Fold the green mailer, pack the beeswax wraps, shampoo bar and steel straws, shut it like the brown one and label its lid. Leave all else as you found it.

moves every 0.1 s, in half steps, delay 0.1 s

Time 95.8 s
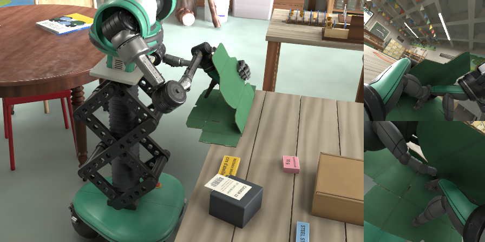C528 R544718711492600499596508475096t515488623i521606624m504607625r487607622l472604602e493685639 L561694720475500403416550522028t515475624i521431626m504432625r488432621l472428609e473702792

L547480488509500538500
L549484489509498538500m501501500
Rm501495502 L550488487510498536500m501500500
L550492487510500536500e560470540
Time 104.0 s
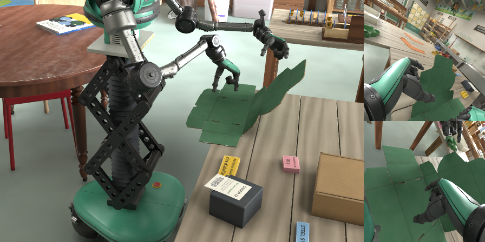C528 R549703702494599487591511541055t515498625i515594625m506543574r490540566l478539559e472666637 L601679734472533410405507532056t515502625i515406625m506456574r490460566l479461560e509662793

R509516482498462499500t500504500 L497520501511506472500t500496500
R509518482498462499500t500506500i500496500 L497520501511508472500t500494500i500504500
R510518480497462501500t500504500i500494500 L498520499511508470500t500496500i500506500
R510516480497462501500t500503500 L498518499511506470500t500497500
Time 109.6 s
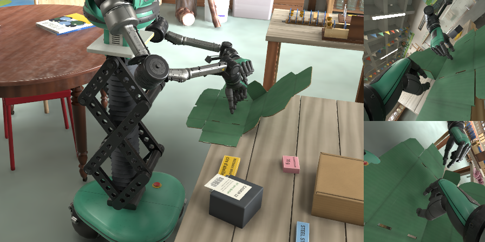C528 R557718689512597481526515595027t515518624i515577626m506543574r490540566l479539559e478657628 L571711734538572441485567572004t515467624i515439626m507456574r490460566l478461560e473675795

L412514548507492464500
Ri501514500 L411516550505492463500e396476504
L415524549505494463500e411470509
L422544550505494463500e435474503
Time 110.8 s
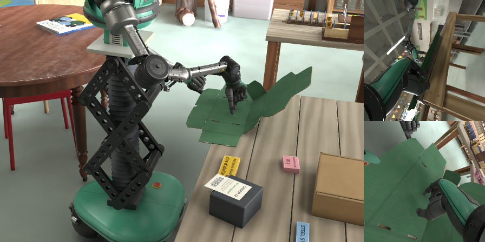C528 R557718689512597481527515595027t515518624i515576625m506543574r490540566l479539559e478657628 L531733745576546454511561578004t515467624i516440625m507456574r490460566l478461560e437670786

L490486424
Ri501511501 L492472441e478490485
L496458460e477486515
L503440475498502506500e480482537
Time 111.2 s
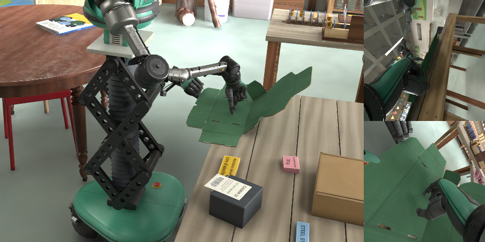C528 R557718689512597481527515595027t515518624i515576625m506543574r490540566l479539559e479657628 L528730730576547454510561579003t515467624i516441625m507456574r490460566l478461560e433669780

Ri501510501 L511432487498504512500i499497501e486482548
L523432489498508523500i499495501e509488567
L535440487498510533500i499494501e536498582
L547450483497510537500e563506581
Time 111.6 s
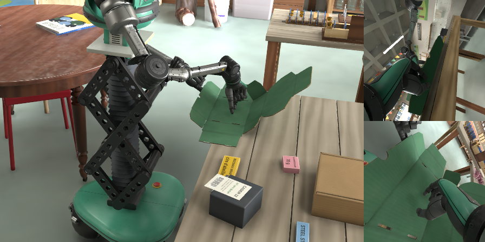C528 R557718690512597481527515595027t515518624i515577625m506543574r490540566l479539559e478657628 L530717726570553452507562578002t515467624i516443625m507456574r490460566l478461560e431665790

Ri501509501 L556462481497510537500i499493501e585510570
L564476477497510537500i498492502e601514555
L569492477497508535500i498491502e608516536
Ri502508501 L572508480497508531500i498490503
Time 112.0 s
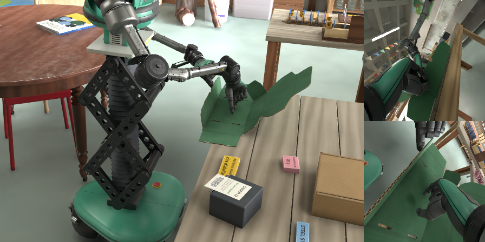C528 R557718690512597481527515595027t515518624i515577625m506543574r490540566l479539559e479657628 L539709721549568446497564577002t515467624i516444624m507456574r490460566l478461560e448667805

L565516482498506523500i498490502
L540514489500502513500i499496501
L517508496i500503500
Ri502507501 Lt497500500i501505499
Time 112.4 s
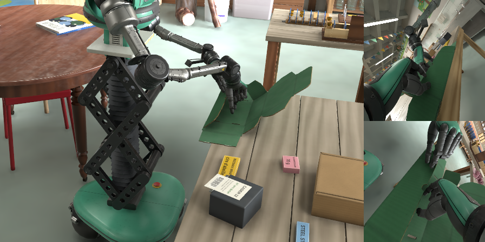C528 R557718690512597481527515595027t515518624i515576625m506543574r490540566l479539559e479658628 L550711718535574443489564576007t517467624i515434626m507456574r490460566l478461560e464670806

L504506500500500500500t496500500
L495504507500498496500
L466494528502492484500t495501500i500501500
Ri501506501 L441492548504486472500
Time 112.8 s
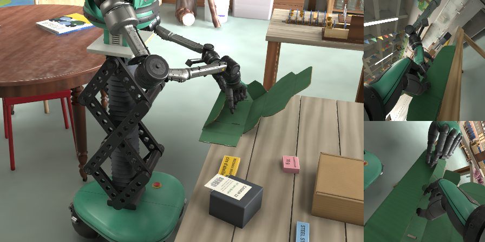C528 R557718690512597481527515595027t515518624i515576626m506543574r490540566l479539559e479658628 L550710718536574443489564576003t517465624i516439625m507456574r490460566l478461560e463670806

L440508563504482467500
L455526569503482469500t500501501
L469532565501486479500t502500500
Ri502505501 L477528555500494494500
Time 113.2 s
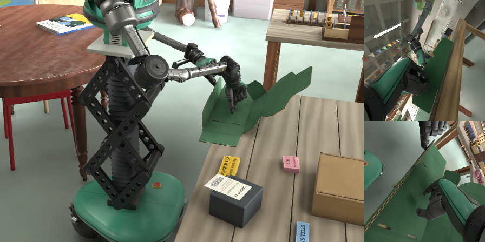C528 R557718690512597481527515595027t515518624i515576626m506543574r490540566l479539559e479658628 L539711730557565450494564577004t513467624i516440626m507456574r490460566l478461560e441666804

L488518544497502514500
L493510536493508529500
L499506532490512537500e539486555
Ri502505501 L500506530490512537500e542486552
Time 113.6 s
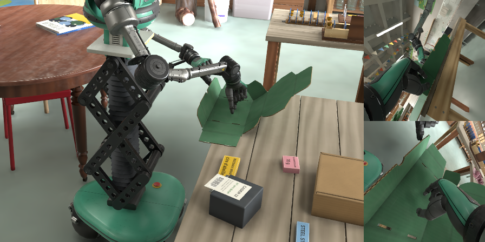C528 R557718690512597481527515595027t515518624i515576626m506543574r490540566l479539559e479658628 L536714740553568448490565575004t515467624i516439626m507456574r490460566l478461560e438663806

L505506526492510533500e542490541
L516506519492508527500e544498530
Ri502505501 L542502507496504516500
L563500492
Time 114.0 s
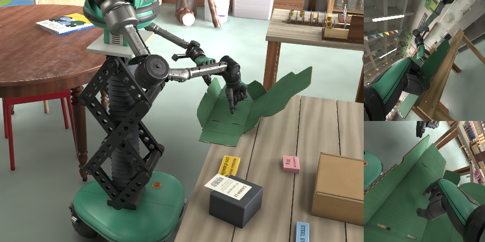C528 R557718690512597481527515595026t515518624i515576626m506543574r490540566l479539559e479657628 L536716745531574440480567572004t515467624i516439626m507456574r490460566l478461560e447661815

L569498477
L559494462500500500500
Ri501504501 L541486447
L522484436
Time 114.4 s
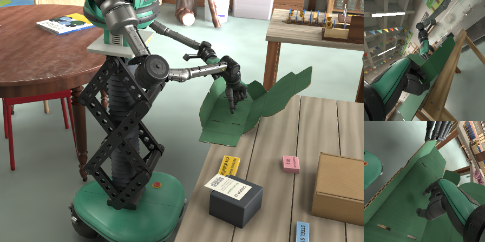C528 R557718690512597481527515595026t515518624i515576626m506543574r490540566l479539559e479657628 L548715741529574439479567572003t515467624i516441625m507456574r490460566l478461560e459666813

L501488430i499497500e513508488
L486496429
L474504437
L474508450i499497501
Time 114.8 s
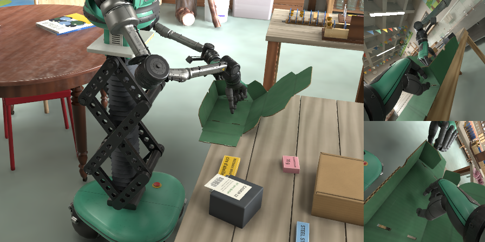C528 R557718690512597481527515595026t515518624i515575626m506543574r490540566l479539559e479657628 L550713727529574440479567572003t515467624i516441625m507456574r490460566l478461560e463668810

L483506472i499497501
hold
Li500501500
Lt502500500
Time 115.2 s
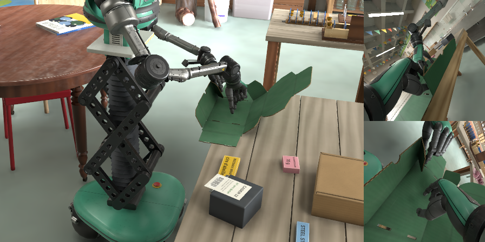C528 R557718690512597481527515595026t515518624i515575626m506543574r490540566l479539559e479657628 L546714720529574440479567572005t513467624i515438626m507456574r490460566l478461560e461669807

Ri502504500 L509500510
L528492538t503500501
L543486567
L538492581503500497500t501500500e513484528
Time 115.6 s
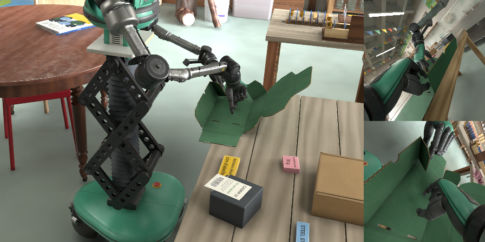C528 R557718690512597481527515595026t515518624i515576625m506543574r490540566l479539559e479657628 L548713724529574440479567572004t515467624i515439626m507456574r490460566l478461560e462669808

L519502574508500490500t499500500e497484525
L497510552513498482500e475488516
L481514533518496475500t499503500i500497500e457490505
Ri501503502 L476516525519496471500t500505500i500495500e451492501
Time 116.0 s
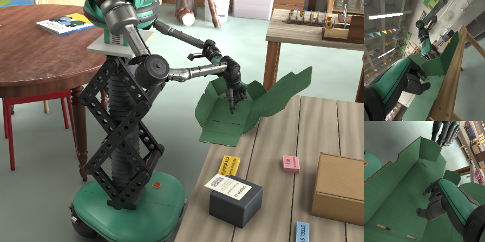C528 R557718690512597481527515595026t515518624i515575625m506543574r490540566l479539559e479657628 L552713739535575444483564575005t515467625i515439626m507456574r490460566l478461560e461666813

L476518523520496469500e450492496
L476520525519496471500
L478518526521496472500
L476520525521496472500
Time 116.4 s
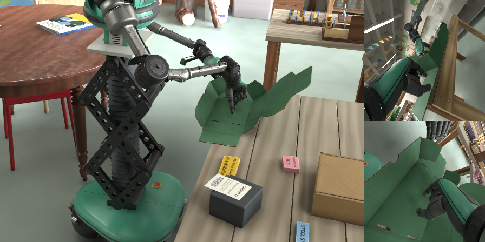C528 R557718690512597481527515595026t515518624i515575626m506543574r490540566l479539559e479657628 L548716745553573456494555583011t515472625i515434626m507456574r490460566l478461560e451664812

L479524522519496471500t500502500i500498500
L489536513519496471500t500508500i500492500
Ri502504501 L496548505519496471500t500509500i500492500
L502554501522496470500
